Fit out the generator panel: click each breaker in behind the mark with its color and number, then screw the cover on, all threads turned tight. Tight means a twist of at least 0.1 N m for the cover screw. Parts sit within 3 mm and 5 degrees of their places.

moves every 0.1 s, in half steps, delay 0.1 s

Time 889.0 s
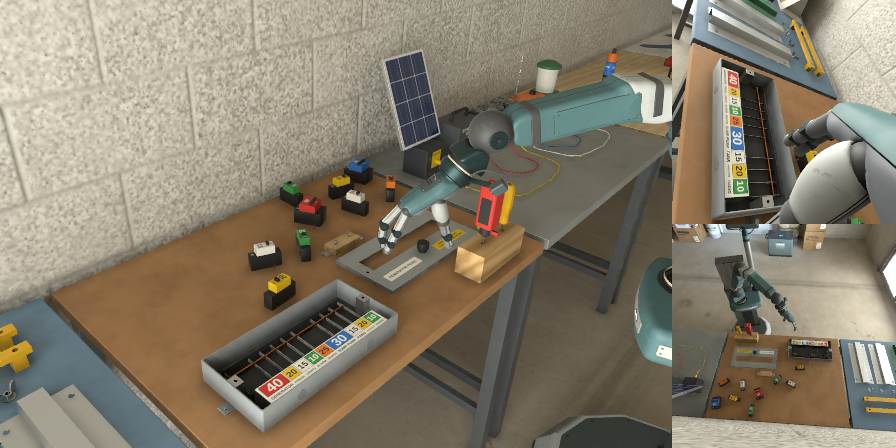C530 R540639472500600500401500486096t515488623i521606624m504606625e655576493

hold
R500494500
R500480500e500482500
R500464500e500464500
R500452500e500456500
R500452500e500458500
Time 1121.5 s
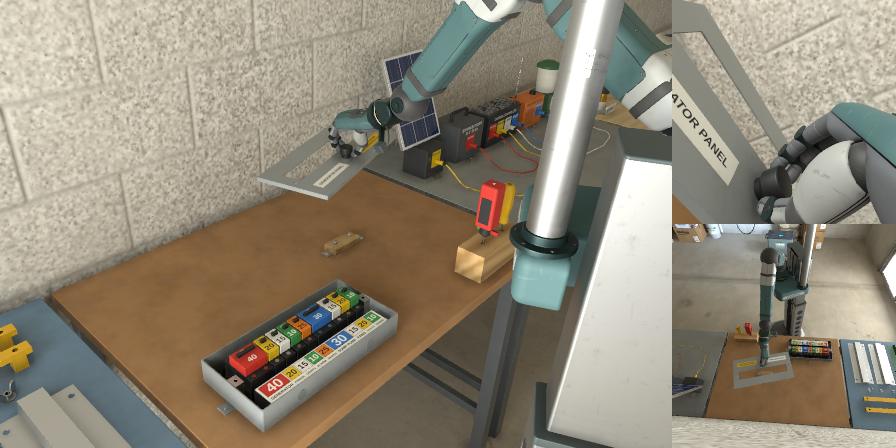C530 R508629555495589545414473544023t514528624i521567625m505566624e577522479

B452501488
R501496496 B446501484
B442501482
B437501482
B434501480
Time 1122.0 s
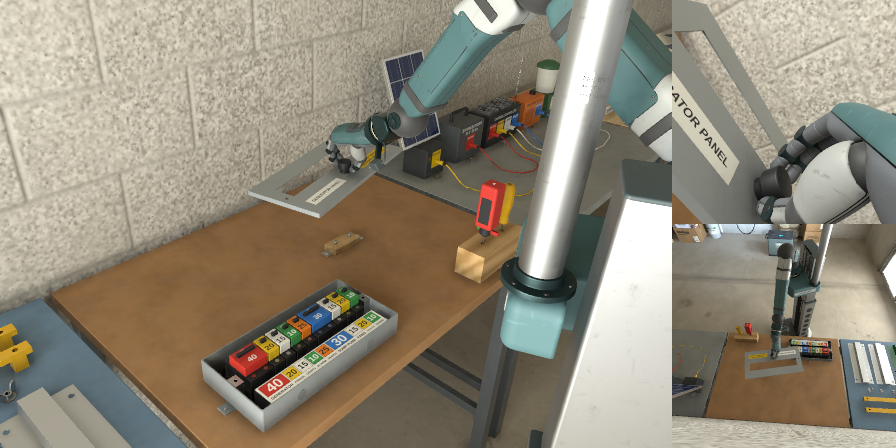C530 R507629534497589546417473548023t514528624i521567625m505566624e572522456

B431501479
B429502478
B428502477
R502496499 B428502478
B429501479
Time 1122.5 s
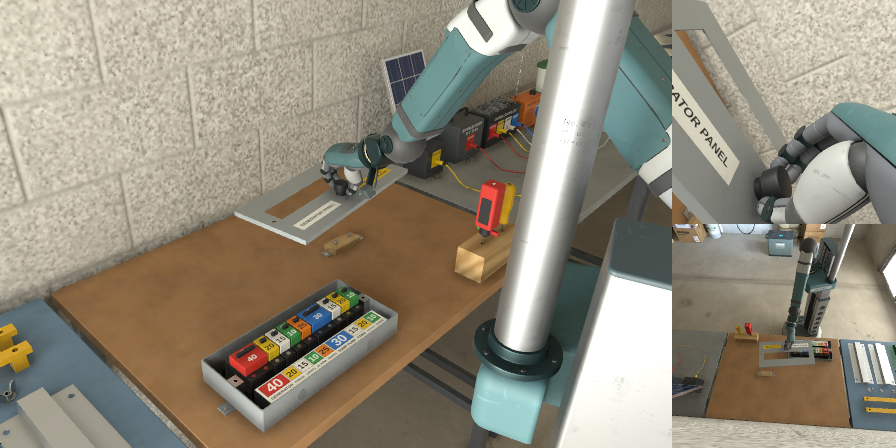C530 R505629507501589546421473555023t514528624i521567625m505566624e563522424

Rt501518495m500494498 B430501479
B432502479
B435502479
R500496500 B438501482
R498496499 B442501484
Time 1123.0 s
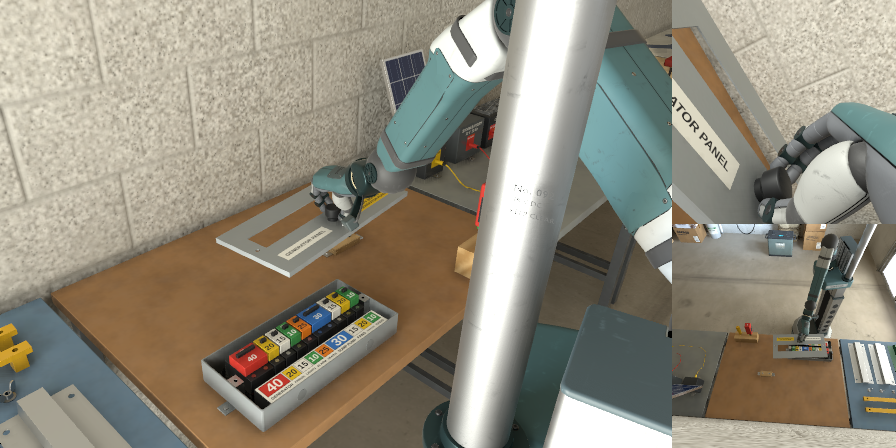C530 R500629481505589546426473561023t512528624i521566625m504567624e551522393

Rt504519494i499487496 B448501484
B454501486
B459501488
B465501490
R499496498 B472500493
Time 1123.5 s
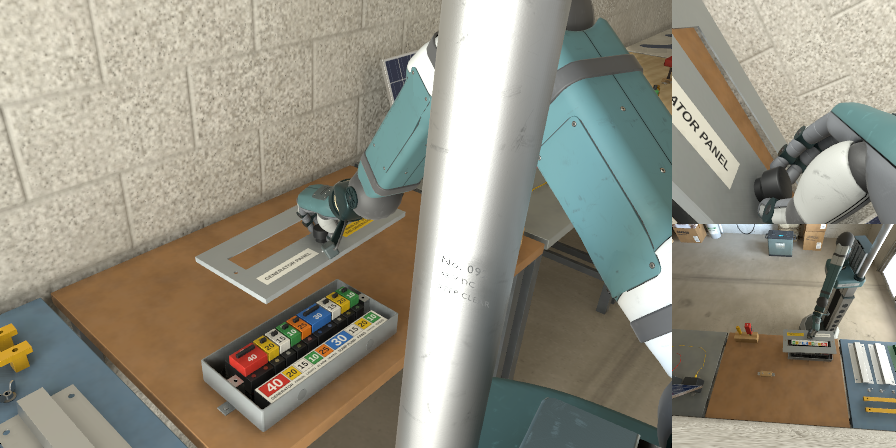C530 R496628463507589545430473565023t513528624i521567625m504567624e541522371

B480500496
B488500497
B495500497
hold
hold
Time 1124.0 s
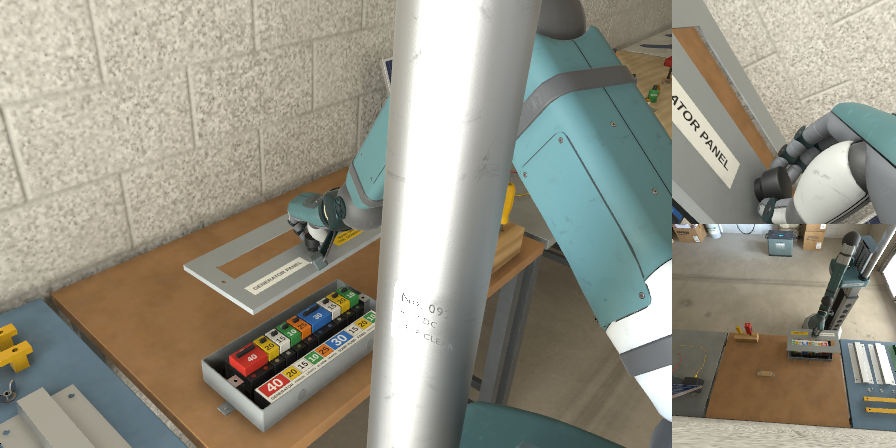C530 R493628457508589545430473566023t513528624i521567625m504567625e537522364

hold
hold
hold
hold
hold
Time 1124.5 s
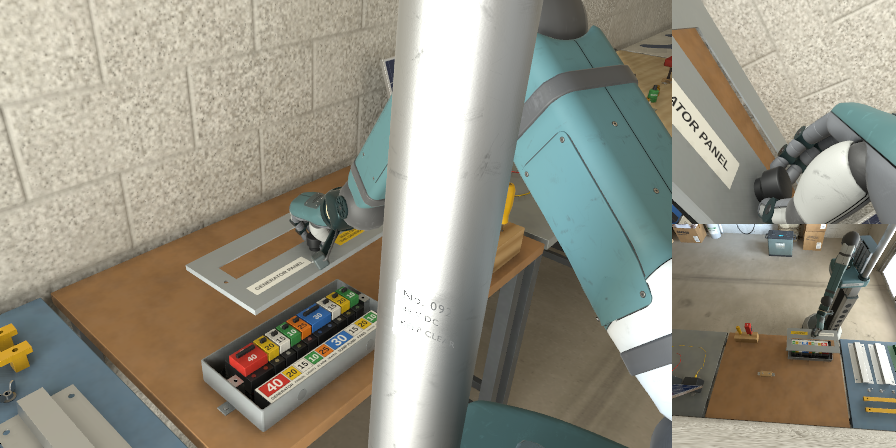C530 R494628458508589545430473566023t513528624i521567625m504567624e537522364

hold
R502526492
R503554489501500502500
R504572487
R504572487501502504500
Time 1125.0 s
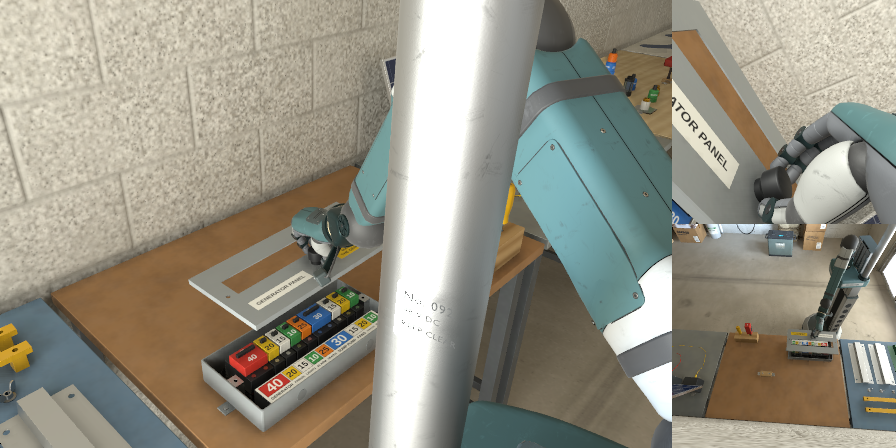C530 R494637456508589545431472567023t513528624i521567625m504567625e536526366

R505574483
R505572483
R503572484499500502500
R503572484
R504566487501502502500
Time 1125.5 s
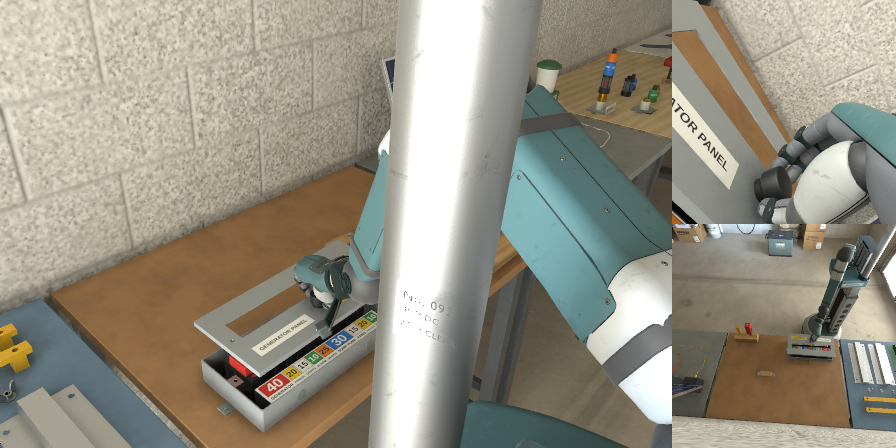C530 R495656453507589545432471567023t513528624i521567625m504567625e533539373

R503556489
R502530494501500502500
hold
hold
hold
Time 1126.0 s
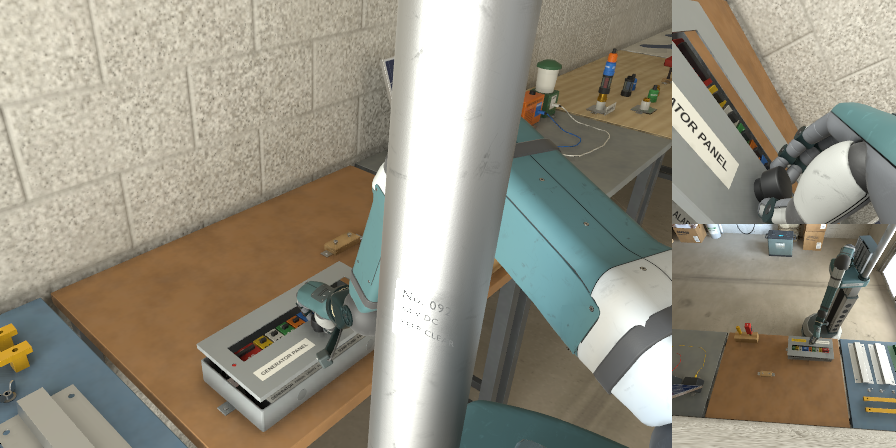C530 R496668451506589545433470568023t513528624i521567625m504567625e531548376

hold
hold
R499496496
hold
hold
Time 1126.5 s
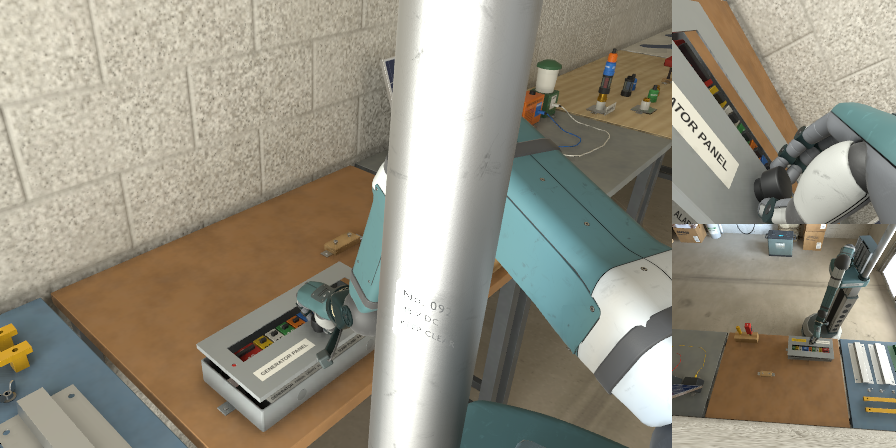C530 R496668451506589545433471568023t513528624i521567625m504567625e531548376

hold
R501504498500498500500
R499514498501498498500
R499518498
R499520498
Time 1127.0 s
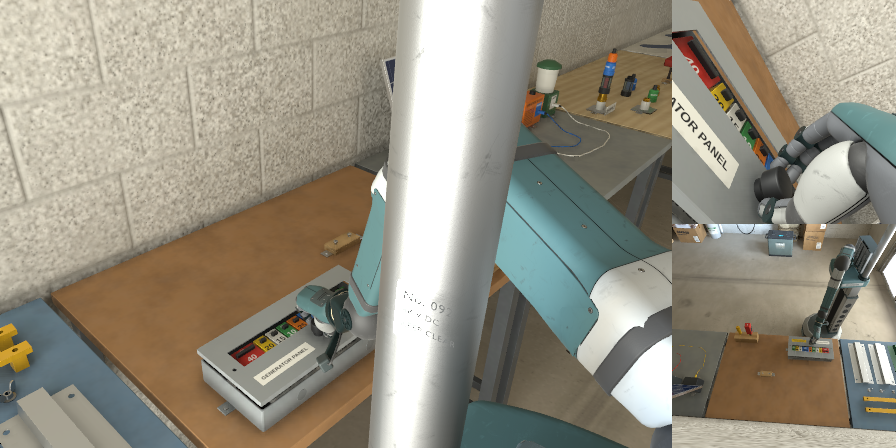C530 R495670451506589544432471567023t513528624i521567625m504567625e531550376

R501520498
R500520500
R501516498
R501512498t504518495i500487496
R501504498
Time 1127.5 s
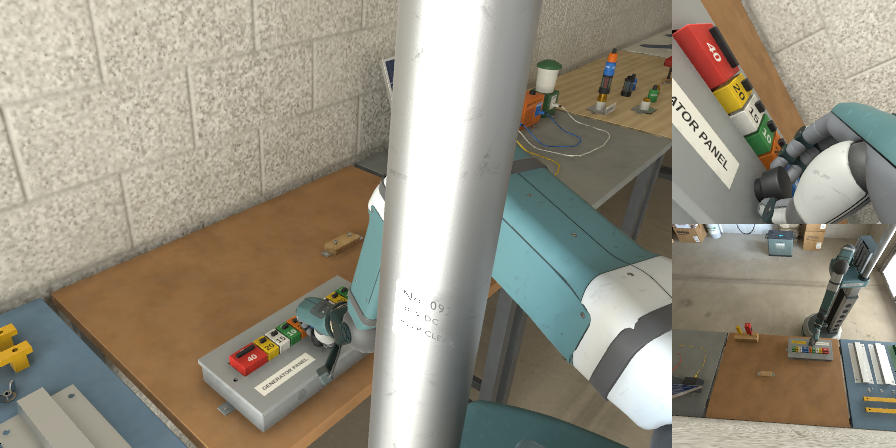C530 R495676451506589544432472567023t513528624i521567625m504567625e530555378

R501500498
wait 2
R499498498t505530488i498479492m500490495
Rt505528490i499481493m500490496
Rt502510498i500493498m500497499
Rt500498500i501501500m501501500
Rt500496500i500504500m501504500
R500498500t500495500i500505500m500505500
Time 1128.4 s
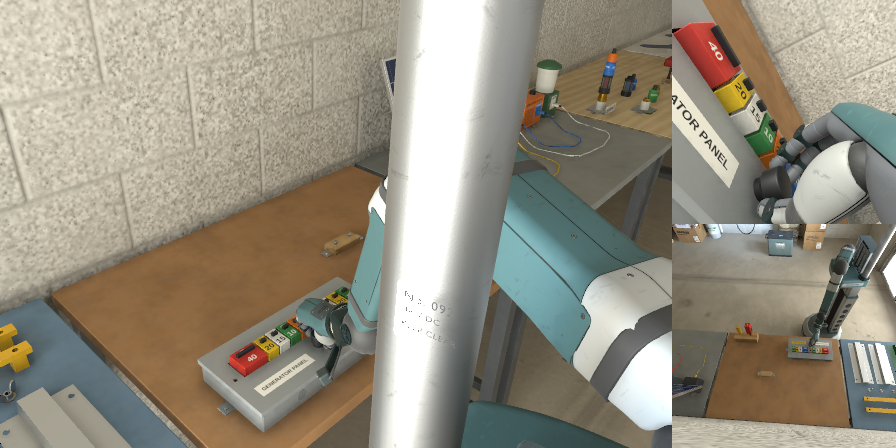C530 R496676451506589545432471567026t513527624i522568625m504568625e530556378

Rt501494500i499505500m500506500
Rt502495500m500503500
Rt502497501m500501501
R501496498t502497501
R501468498
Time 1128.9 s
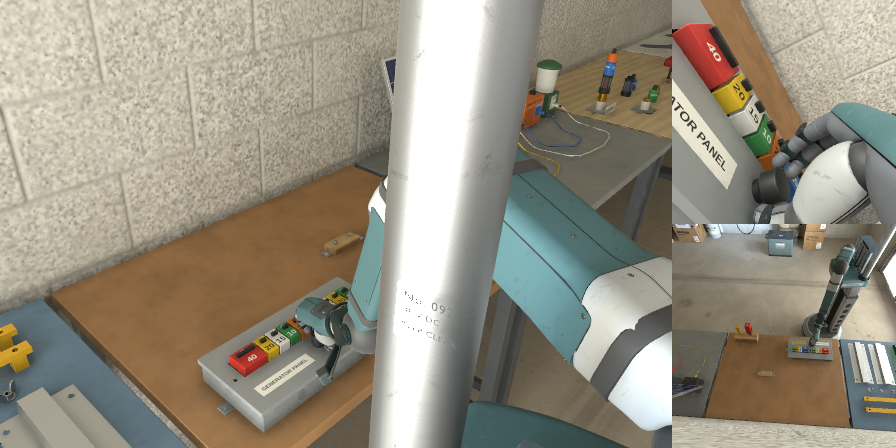C530 R495676451506589545432471567037t514522624i521573625m504573625e530556378

R500436500
R500420500t501500500
R500422500t500501500
R500452500
hold
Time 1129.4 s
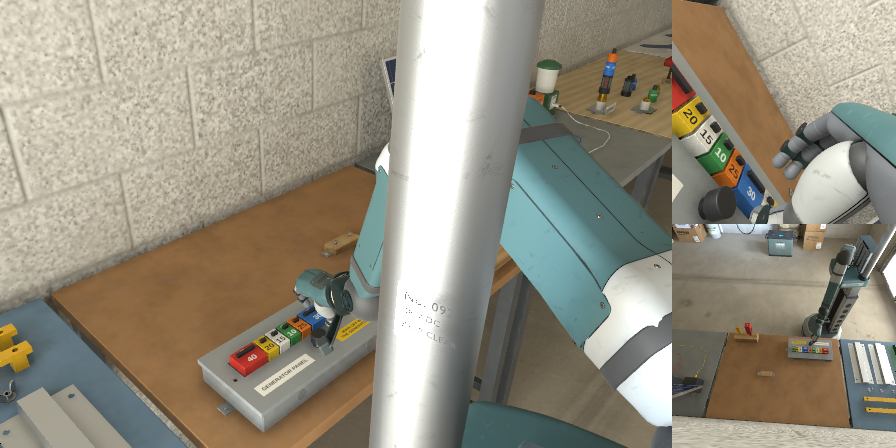C530 R495661450506589545432471567039t515520624i521573625m504573626e532542374

hold
hold
hold
hold
B502500501
B508500502
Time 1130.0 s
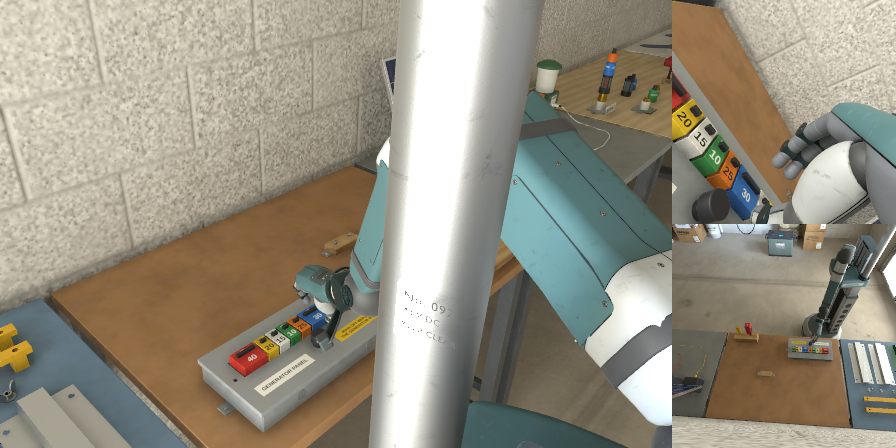C530 R495659450506589545432471567038t515520624i521574625m504573626e532541373

B516500504
R503500503 B525500506
B533500508
B540500509
B547500511
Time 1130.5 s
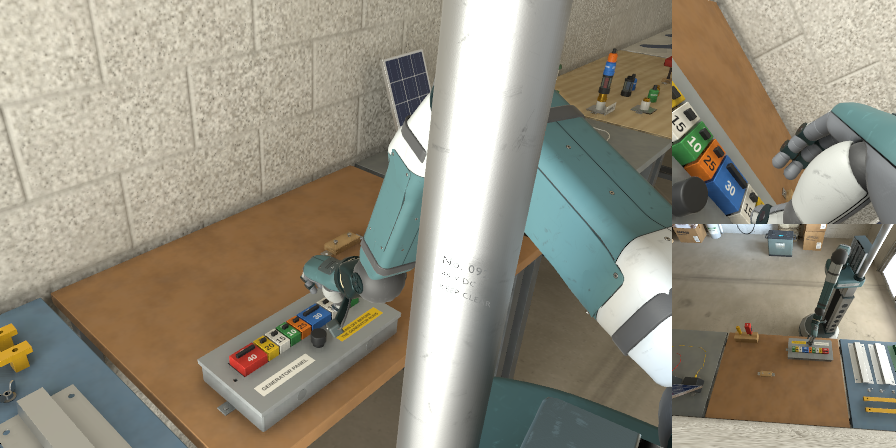C530 R499659459505589545430471566038t515520624i521574625m504573626e536541381

R500500500 B554501513
B559501515
B563501515
B566501515
B569501516
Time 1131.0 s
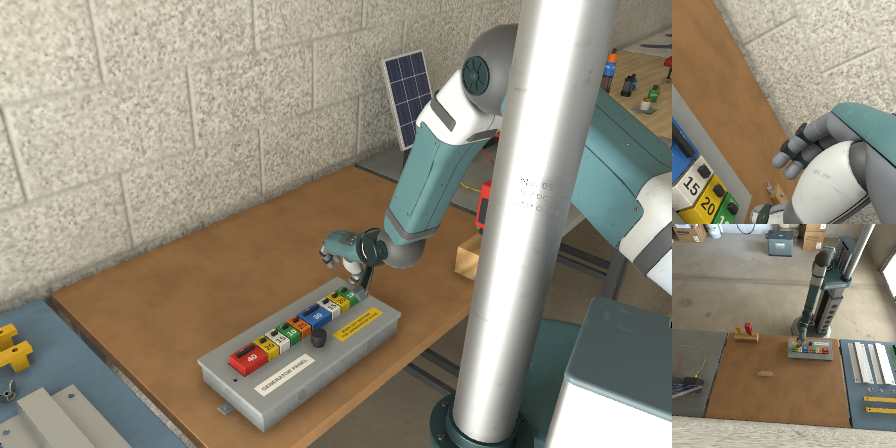C530 R507659482503589545427471562038t515520624i521574625m504573626e548541405

B571501517
B571501517
B570501517
B568501517
B566501516
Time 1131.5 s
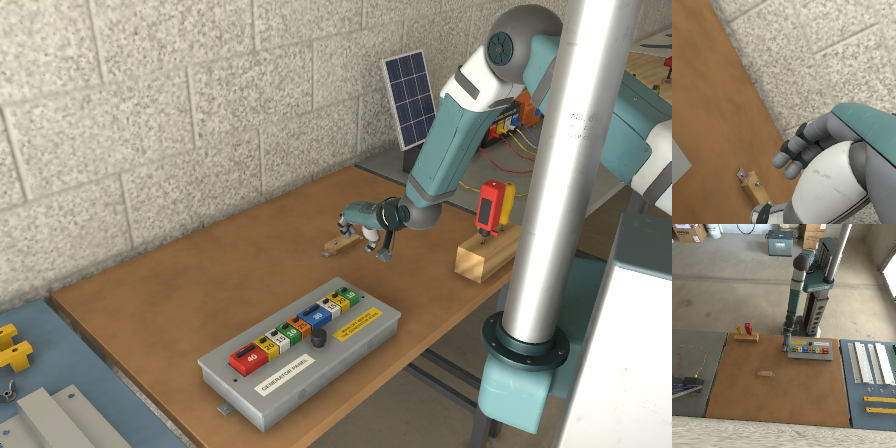C530 R516659510500589545423471557038t515520624i521574625m504573626e561541436

B562501515
B557501514
B551501512
B545501510
B538500508
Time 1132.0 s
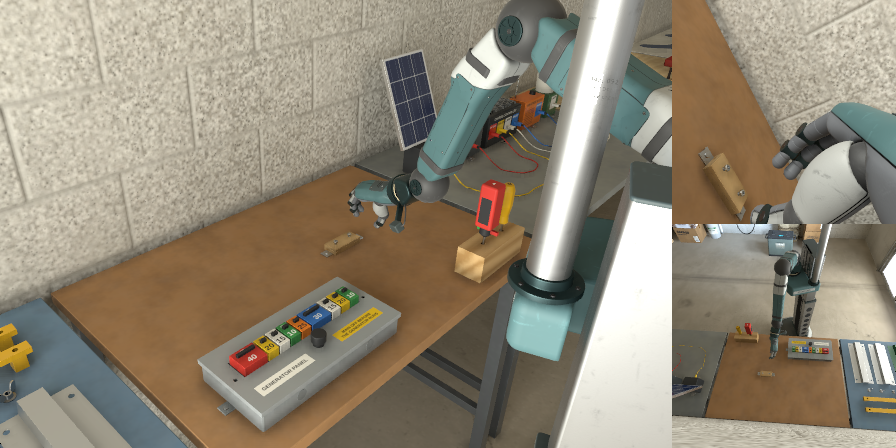C530 R521659534497589545420471553038t515520624i521574625m504573626e571541463

B530500506
B522500506
B514500505
B506500503
B501500508
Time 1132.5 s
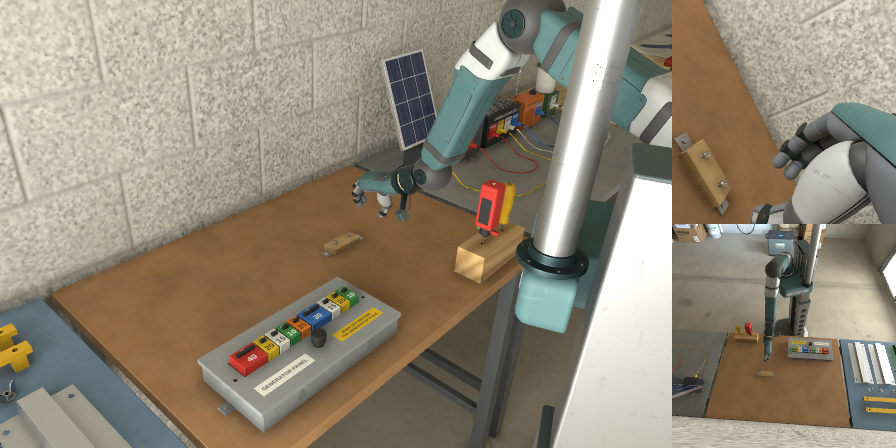C530 R523659544497589545419471551038t515520624i521574625m504573626e575541476

B499500520
B500500535
R498500499 B500500548
R498500499 B500500558
B500500566
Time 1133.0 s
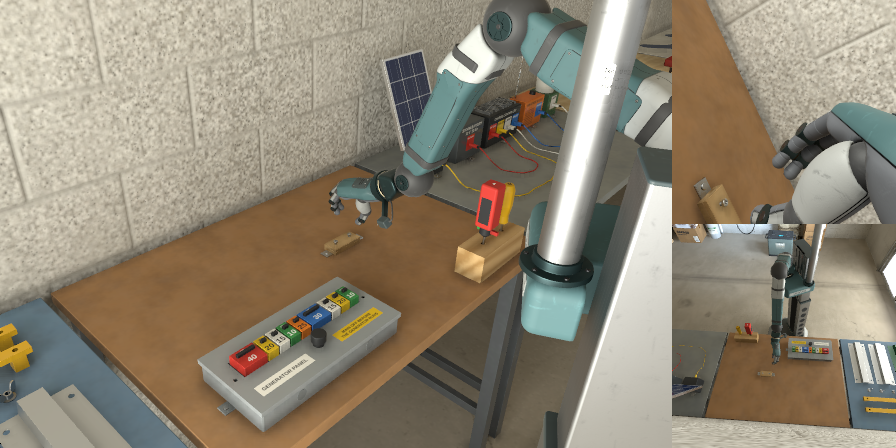C530 R507659532491589544414471541038t515520624i521574625m504573626e568541472

R499498498 B501500572
B501500575
B500500574
B500500570
B500500564
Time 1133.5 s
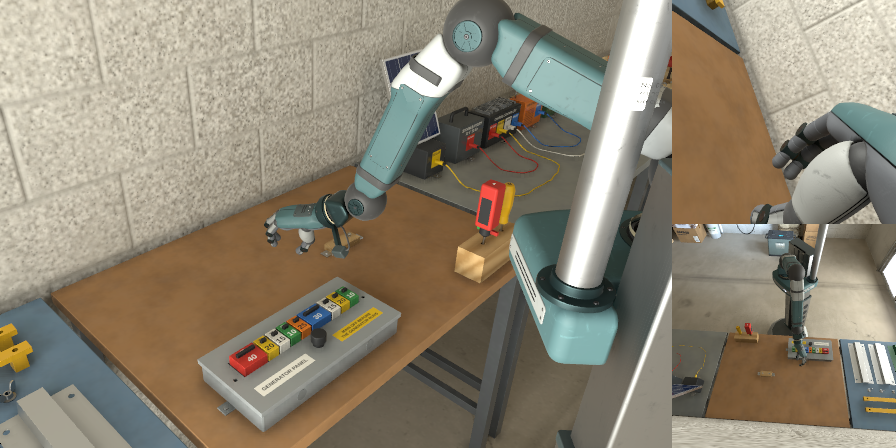C530 R478659501481589541406471519038t515520624i521574625m504573626e551541456

R502500501 B500500556
B500500545
B500500532
R502500501 B500500517
R501500502
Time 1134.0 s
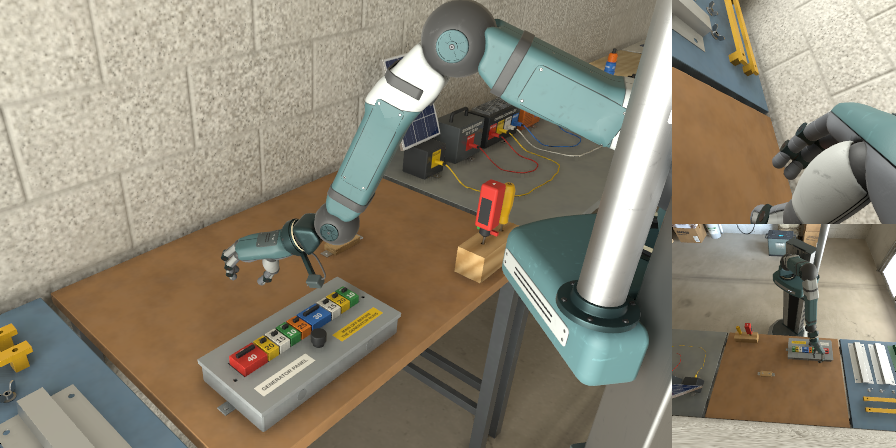C530 R461659472473589536404471500038t515520624i521574625m504573626e541541443

R501500502
hold
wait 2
Rt500499500i500501500
Rt500493501i499508502m500493497
Rt500482501i497520501m500478480
